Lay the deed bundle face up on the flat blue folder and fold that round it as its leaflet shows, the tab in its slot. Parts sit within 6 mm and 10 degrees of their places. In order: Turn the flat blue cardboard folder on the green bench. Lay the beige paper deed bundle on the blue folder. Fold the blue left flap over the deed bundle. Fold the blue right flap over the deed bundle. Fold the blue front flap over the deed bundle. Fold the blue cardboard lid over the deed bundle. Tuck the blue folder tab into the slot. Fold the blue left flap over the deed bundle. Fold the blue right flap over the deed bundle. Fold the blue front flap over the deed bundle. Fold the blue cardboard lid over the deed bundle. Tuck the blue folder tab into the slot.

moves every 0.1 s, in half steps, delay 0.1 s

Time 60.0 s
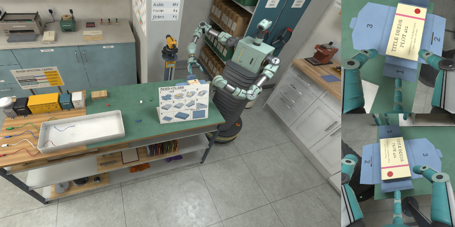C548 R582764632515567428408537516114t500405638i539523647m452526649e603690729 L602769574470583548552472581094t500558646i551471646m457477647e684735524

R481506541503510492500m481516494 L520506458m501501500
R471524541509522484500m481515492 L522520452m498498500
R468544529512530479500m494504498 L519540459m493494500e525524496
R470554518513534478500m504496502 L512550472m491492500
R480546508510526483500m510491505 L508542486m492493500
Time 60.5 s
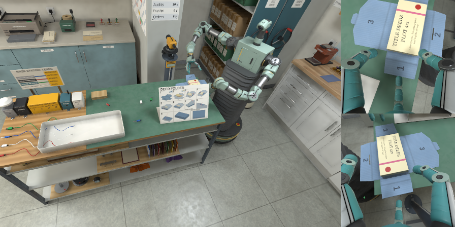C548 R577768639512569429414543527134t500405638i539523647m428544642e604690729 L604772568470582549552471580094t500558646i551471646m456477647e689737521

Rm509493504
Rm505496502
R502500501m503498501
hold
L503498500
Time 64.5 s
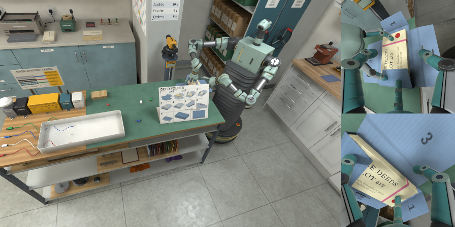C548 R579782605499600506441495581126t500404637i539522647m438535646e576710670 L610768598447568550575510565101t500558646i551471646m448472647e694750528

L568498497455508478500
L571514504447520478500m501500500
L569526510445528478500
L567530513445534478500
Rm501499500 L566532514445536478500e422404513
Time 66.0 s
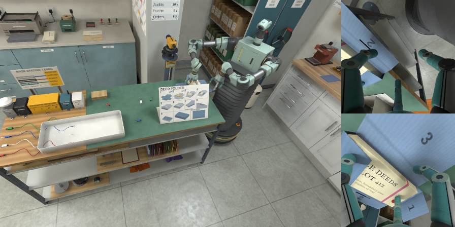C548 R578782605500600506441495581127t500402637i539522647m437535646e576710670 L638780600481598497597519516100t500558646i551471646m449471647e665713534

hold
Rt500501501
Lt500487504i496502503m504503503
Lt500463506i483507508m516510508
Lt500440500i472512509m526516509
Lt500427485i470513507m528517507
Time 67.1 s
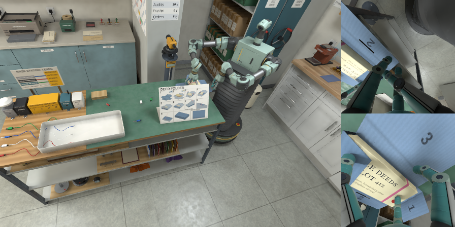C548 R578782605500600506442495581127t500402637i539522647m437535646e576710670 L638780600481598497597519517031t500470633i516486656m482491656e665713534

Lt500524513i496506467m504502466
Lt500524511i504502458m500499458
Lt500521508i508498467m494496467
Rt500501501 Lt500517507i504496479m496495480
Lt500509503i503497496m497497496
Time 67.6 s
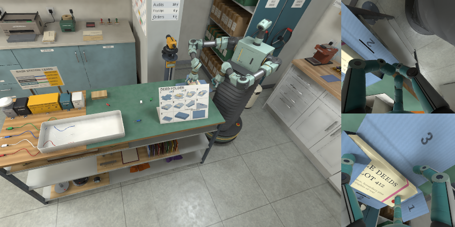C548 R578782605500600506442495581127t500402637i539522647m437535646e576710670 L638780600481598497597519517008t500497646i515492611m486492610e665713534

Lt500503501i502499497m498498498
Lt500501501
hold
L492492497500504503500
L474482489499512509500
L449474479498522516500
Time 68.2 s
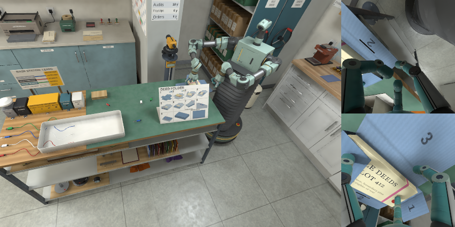C548 R578782605500600506442495581128t500401637i539522647m437535646e576710670 L636779599480598497597520515009t500500647i517491608m484490608e665712534

L425470467500534527500
L410476461501546533500e532494454
L405484455502552538500
L407494454504554540500
Rt500501501 L415504454505552538500e549514449
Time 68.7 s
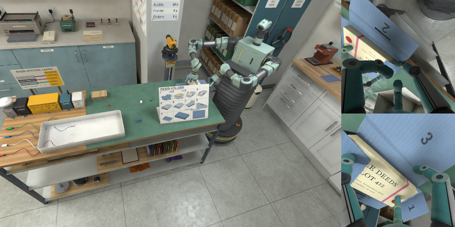C548 R578782605500600506442495581128t500401637i539522647m437535646e576710670 L619775593461592507591540488009t500500647i517491608m484490608e671710526

L429514462504544532500e537508462
L452528474504532522500e525516478
R502494504499500502500 L473532486502520514500e518524488
R500470507492502501500 L489526495e510522497
R494442523480504498500m501499500 L497514498e506516499
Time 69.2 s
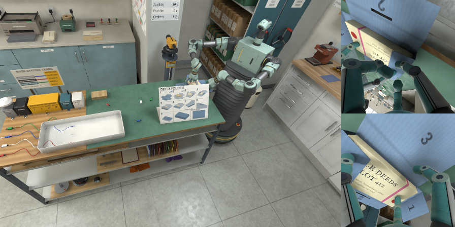C548 R578781605500600506442495581127t500401637i539522647m438534646e576710671 L609780588451585518580553471009t500500647i517491608m484490608e676713521

R483418545463510493500t500501500m499500500 Le503508500
R476410569448514490500
R469418586439516486500t500499499m499501500 Lt500501500
R466430596434518486500
R463444601434518486500 Lt500502500
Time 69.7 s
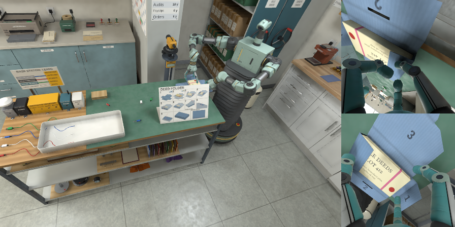C548 R574767616505596474449525582127t500401637i539522647m437534646e584704701 L608781588450585519579553470010t500499646i517491608m484490608e676714521

R463458601436518487500
R464474599438516488500 Lt500502501
R464492592444516490500
R470524567453516494500
R482556536466512496500 L503498500
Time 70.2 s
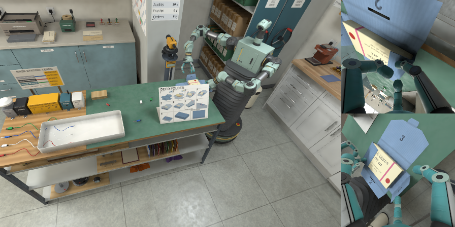C548 R568763634508578438461560570128t500401637i539522647m437535646e600694725 L608781588450585519579553471009t500500646i517491608m484490608e677714521

R495570504
R505562482491504499500
R512538472
R516514470 Lt500502502
R517492468
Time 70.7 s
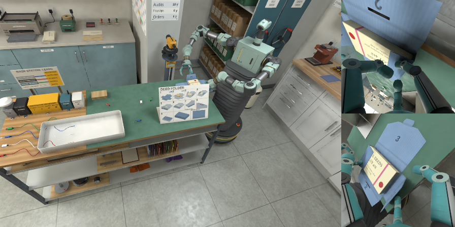C548 R568773632507572431464566566128t500401637i539522647m437535646e598698724 L608781588450585519580553471010t500500646i517491608m484490608e677714521

R518476464
R517472458
R518474454 Lt500502501
R519480452
R519486455
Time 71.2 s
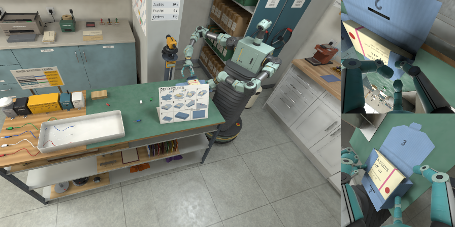C548 R570770624507572431464566566128t500401637i539522647m437535646e597699721 L608780588450585519579553471010t500499647i517491608m484490608e677714521

R519492459
R517498465
R513500475 Lt500503501
hold
R501494506
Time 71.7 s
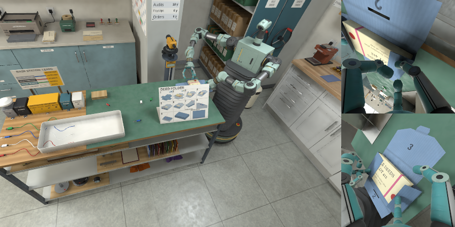C548 R573769618507572431464566566128t500401637i539522647m437535646e594701719 L608781588450585519580553471010t500500647i517491608m484490608e677714521

R495486524
R491476533
R491470533
R494474523
hold
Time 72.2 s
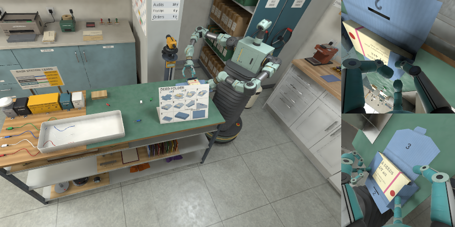C548 R571766623507572431464566566128t500401637i539522647m437535646e597698722 L608780588450585519579553471009t500500647i517491608m484490608e677714521

hold
hold
hold
R510492485519494504500
R515486472537490509500
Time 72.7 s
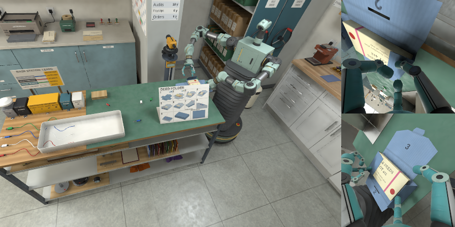C548 R571765623507573432464565567128t500401637i539522647m437535646e597698722 L608780588450585519579553471009t500500647i517491608m484490608e677714521

R520488451557484513500e439528413
R522498437569484517500e420530370
R525514430575482519500
R526532432575482519500
R521544446566484517500
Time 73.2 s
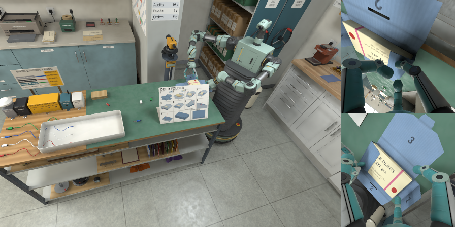C548 R575768613507595470450530581128t500401637i539522647m437535646e583704699 L608781588450585519580553471010t500500646i517491608m484490608e677714521

R516552467553488515500
R504542498534492511500
R495524528514498505500 Lt500503502
R482508553494502501500
R475500570482504497500
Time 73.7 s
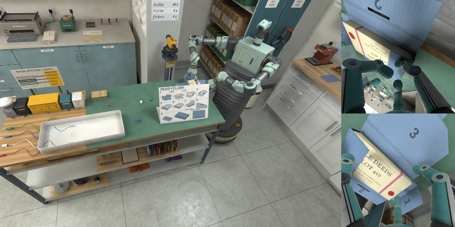C548 R575775613502600491445508583128t500401637i539522647m437535646e579706687 L609781588450585519580553471010t500500647i517491608m484490608e676714521

R473496574475506494500
R474498572469508493500
R478500563469508493500
R480502552470508494500
R486500537473508496500
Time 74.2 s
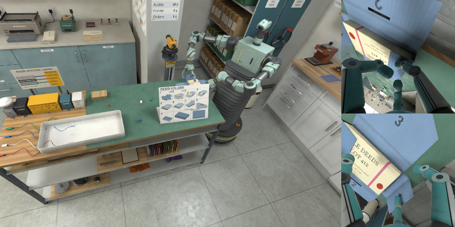C548 R571776626505596473449526582128t500401637i539522647m437535646e587704707 L608780588450585519579553471009t500500647i517491608m484490608e677714521

R491496523478508497500 Lt500504501
R497486515482506497500
R499472509482504497500
R500456507482504497500
R499444509481506496500 Lt500503502
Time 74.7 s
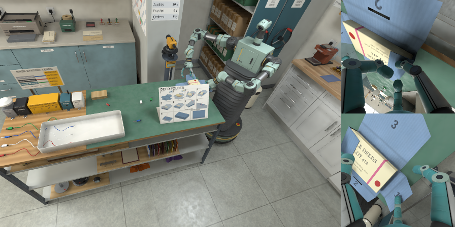C548 R569773629506591460453538580128t500401637i539522647m437535646e592701715 L608780588450585519579553471010t500500646i517491608m484490608e677714521

R496448519479506495500
R493462531476506495500
R489488536478506497500 Lt500503502
R489518534481506496500
R491528523
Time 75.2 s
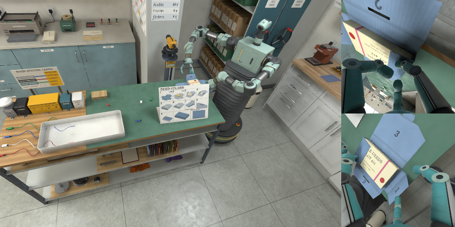C548 R567767633506585447458550575128t500401637i539522647m437535646e597697723 L608780588450585519579553471009t500500647i517491608m484490608e677714521

R496522512 Lt500503502
hold
R503502502
hold
hold
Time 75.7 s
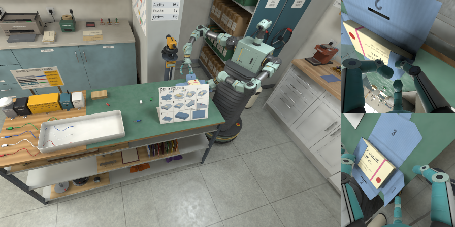C548 R567770635506583445459553574128t500401637i539522647m437535646e598697723 L608780588450585519579553471009t500500647i517491608m484490608e677714521

hold
hold
hold
R504496498
hold
hold
R504496498
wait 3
R509508501491490509500 L503500500
R517518500484478516500 L503502500
R527528492479470522500
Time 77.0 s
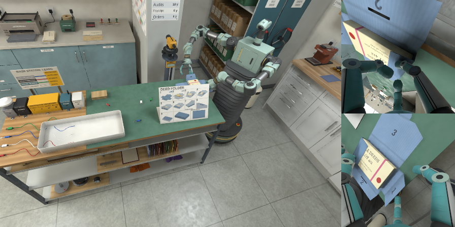C548 R567771635506582443456553572128t500401637i539522647m437535646e598697724 L608780588450585519579553471009t500500647i517491608m484490608e677714521

R534528480478466524500
R539520469477466525500 Lt500504502
R540508464478466524500
R532500469483476517500 Lt500505502
R523494475490486510500
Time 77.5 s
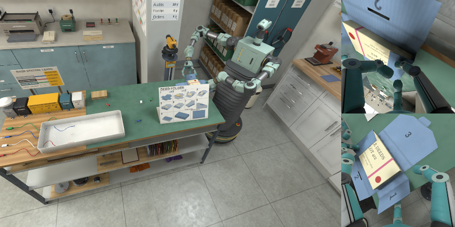C548 R573775630508574434434554552128t500401637i539522647m437535646e598698723 L609781588450585519579553471010t500499646i517491608m484490608e677714521

R515486479
R512476479
R512470476
R511470474 Lt500505503
R512474472
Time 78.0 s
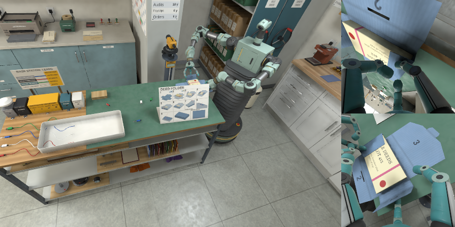C548 R576772625508573432430553548129t500401637i539522647m437536646e597698723 L609781588450585519579553471010t500499646i517491608m484490608e677714521

R514478470
R515482469 Lt500506503
R514490470
R507500490
R499510509m501499500
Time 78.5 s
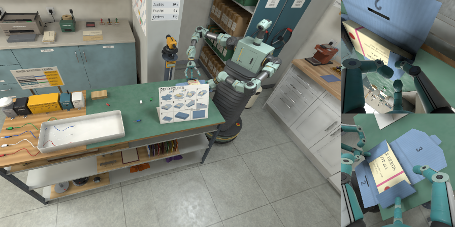C548 R578769620508573432430553548129t500401637i539522647m436536646e596700720 L609781588450585519579553471010t500500646i517491608m484490608e677714521

R498514513
R502514504
R508510489 Lt500506503
R511504478
R509500480
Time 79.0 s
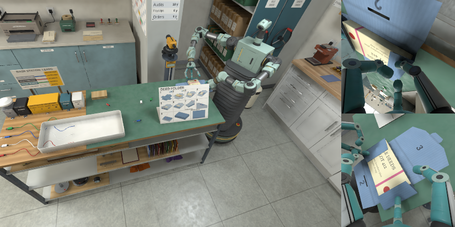C548 R577772621508573432430553548129t500401637i539522647m436536645e596700720 L609781588450585519579553471010t500500646i517491608m484490608e677714521

R508500486
R501496506
R493490524497502498500
R483478532498514489500
R474464530502528477500
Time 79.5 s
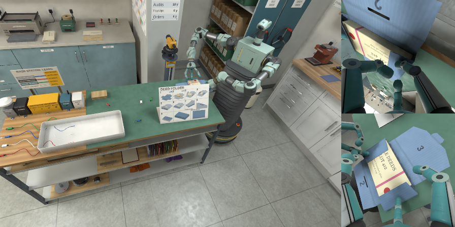C548 R577771621509573433430553549129t500401637i539522647m436536645e596699721 L609781588450585519579553471010t500500646i517491608m484490608e677714521

R471464516503538468500 Lt500507504
R474468506503542465500
R483480500502532472500
R491488499
hold
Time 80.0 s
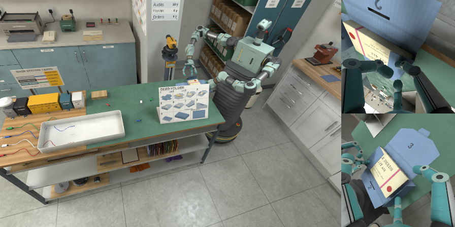C548 R572766624507573432454563562129t500401637i539522647m436536645e597697723 L609780588450585519579553471009t500500647i517491608m484490608e677714521

hold
Lt500507503
hold
R504498501500498503500
R509502509499486512500
R512508518498474523500
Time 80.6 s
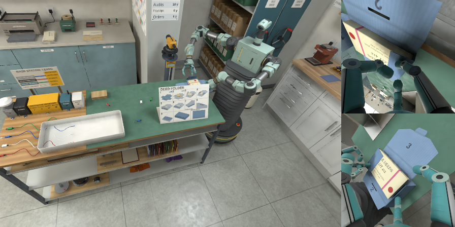C548 R572766624507573432455563563129t500401637i539522647m437536645e597697723 L608780588450585519579553471009t500500647i517491608m484490608e677714521

R517516524496462534500
R522524528493458537500
R524530522492458536500
R527532514491462533500
R525528503492470526500
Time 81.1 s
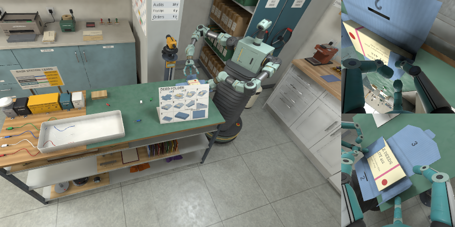C548 R575771629509572431428552545129t500401637i539522647m437536645e599696725 L608780588450585519579553471009t500500647i517491608m484490608e677714521

R520522497495478518500
R515512493
hold
hold
hold
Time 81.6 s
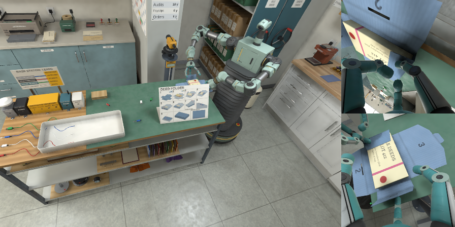C548 R578774628510571430420547537129t500401637i539522647m437536645e599697724 L608780588450585519579553471009t500500647i517491608m484490608e677714521

R503498500
hold
R503498500
R505502496
R509504491499498502500
R510504485
R509502484
R508496486500500500500
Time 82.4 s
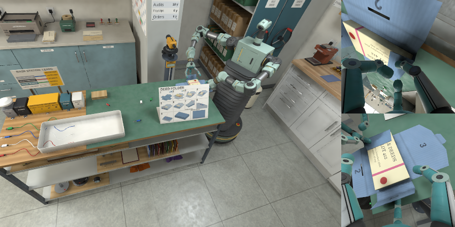C548 R579775626510571430419547536129t500401637i539522647m437536645e598699723 L608780588450585519579553471009t500500647i517491608m484490608e677714521

R507490490
R506484492
R507482490
R506482487
R508484486 Lt500506503
